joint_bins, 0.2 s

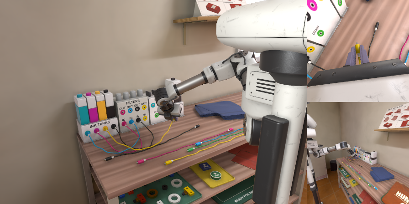R joints 46 110 -109 108 -115 84 118, 810 -88 91, 40 -54 -74, -80 -61 1, 13. Torso joints 619. Base. Camera -79 507 532, 84 -45 -31, -49 -87 -6

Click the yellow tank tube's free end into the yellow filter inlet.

129 127 128 126 119 110 108 0 128 128 128 128
